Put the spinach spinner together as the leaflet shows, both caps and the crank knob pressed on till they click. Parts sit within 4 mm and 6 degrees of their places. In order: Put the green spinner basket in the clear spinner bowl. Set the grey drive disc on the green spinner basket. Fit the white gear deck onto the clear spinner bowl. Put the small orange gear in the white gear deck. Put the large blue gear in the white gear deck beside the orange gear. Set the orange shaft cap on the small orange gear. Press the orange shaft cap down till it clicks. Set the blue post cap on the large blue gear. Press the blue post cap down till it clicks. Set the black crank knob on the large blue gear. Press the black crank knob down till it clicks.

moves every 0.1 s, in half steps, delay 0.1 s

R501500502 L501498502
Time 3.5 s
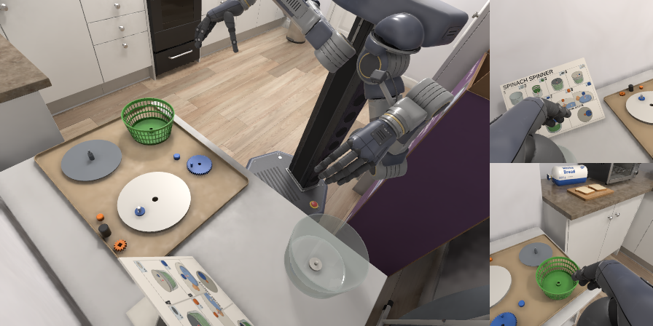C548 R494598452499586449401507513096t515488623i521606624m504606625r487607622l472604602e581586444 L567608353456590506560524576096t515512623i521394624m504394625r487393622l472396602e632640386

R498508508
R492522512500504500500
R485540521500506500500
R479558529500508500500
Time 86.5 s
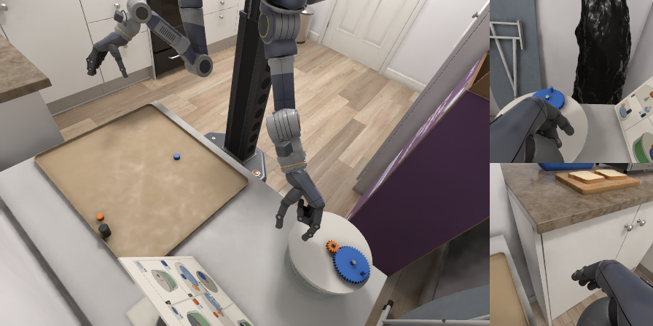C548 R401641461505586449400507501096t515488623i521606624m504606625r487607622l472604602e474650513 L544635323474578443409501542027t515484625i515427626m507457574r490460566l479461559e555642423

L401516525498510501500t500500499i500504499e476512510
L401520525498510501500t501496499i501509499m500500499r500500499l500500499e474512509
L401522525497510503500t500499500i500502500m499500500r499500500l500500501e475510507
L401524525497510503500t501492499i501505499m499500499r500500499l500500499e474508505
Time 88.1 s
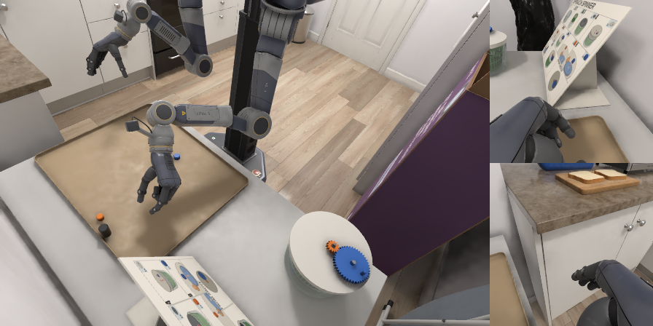C548 R401641461505586449400507501096t515488623i521606624m504606625r487607622l472604602e474650513 L457656344457573447423500564018t515477624i515429626m507457574r490460567l478461560e529641418

L415524520499508502500
L425522519499506502500
L436522518e455478491
L450518514
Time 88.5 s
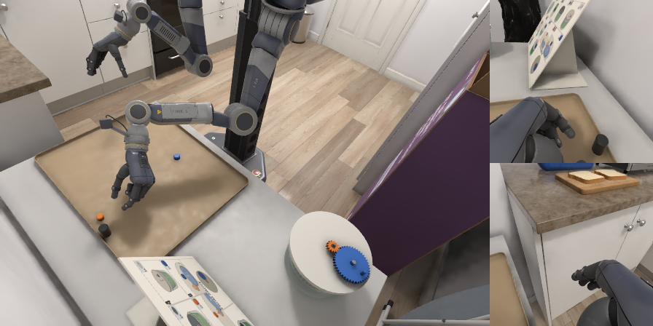C548 R401641461505586449400507501096t515488623i521606624m504606625r487607622l472604602e474650513 L439662348453572449426500567018t515477624i515429626m507457574r490460567l478461560e517637417

L464512510
L479508508
L493504504
hold
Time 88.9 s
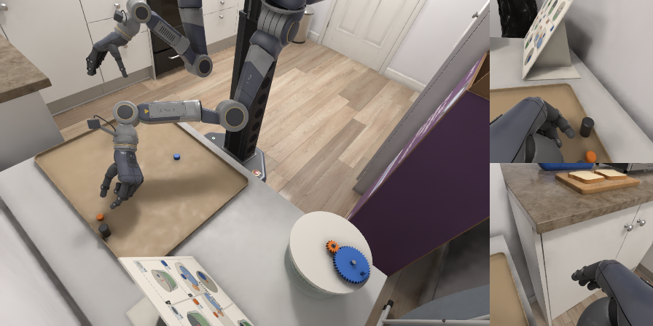C548 R401641461505586449400507501096t515488623i521606624m504606625r487607622l472604602e474650512 L432665350454572449426500567018t515477624i515429626m507457574r490460567l478461560e510634416

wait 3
L502498501
hold
L502498501
hold
hold
L497508495
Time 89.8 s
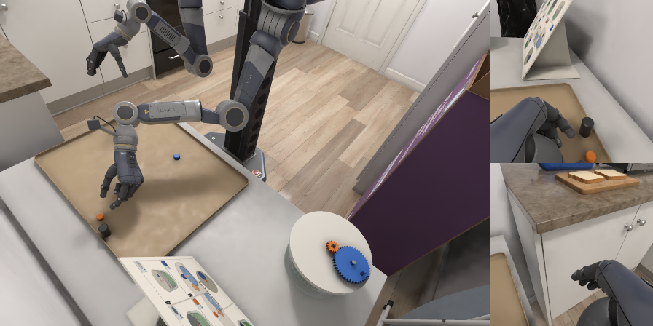C548 R401641461505586449400507501096t515488623i521606624m504606625r487607622l472604602e474650512 L432665350453572449426500567018t515477624i515429626m507457574r490460567l478461560e510634416

L491522487
L485532481
L482534478
L484530483
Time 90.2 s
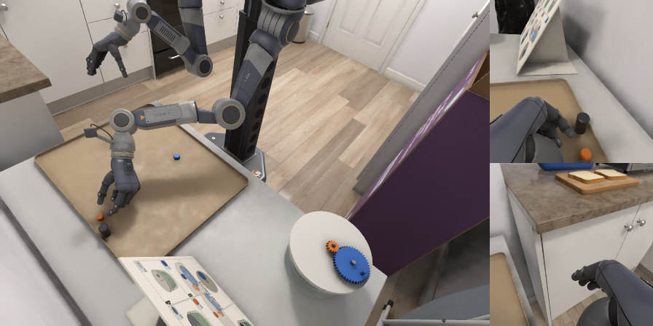C548 R401641461505586449400507501096t515488623i521606624m504606625r487607622l472604602e474650512 L429670346453572449426500567018t515477624i515429626m507457574r490460567l478461560e507632416

L489520488
L494514492
L495510494
L499506498
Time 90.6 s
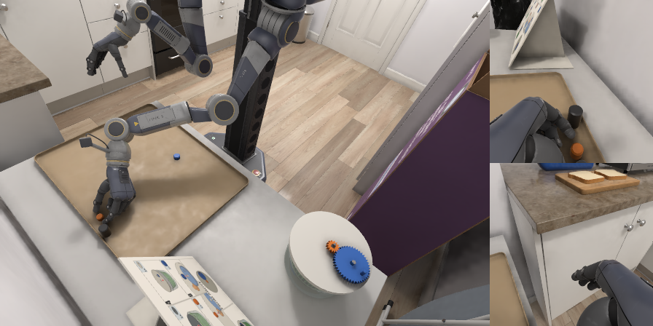C548 R401641461505586449400507501096t515488623i521606624m504606625r487607622l472604602e474650512 L426675344453572449426500567018t515477624i515429626m507457574r490460567l478461560e502629416

hold
hold
Lt500495500i500506500
hold
Li500506500
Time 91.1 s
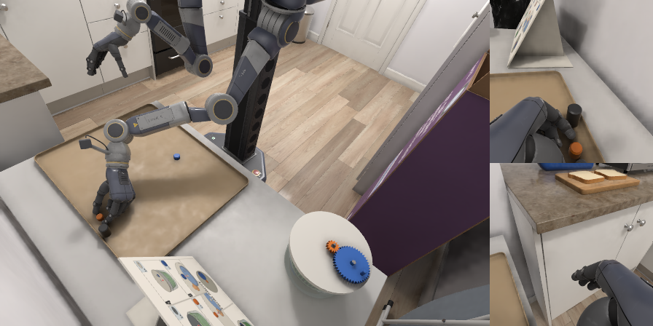C548 R401641461505586449400507501096t515488623i521606624m504606625r487607622l472604602e474650512 L426676343453572449426500567015t515475624i515432626m507457574r490460567l478461560e501628416

Lt500496500i501506500
Li501506500
Lt500497500i501506500
Lt499496500i500506500
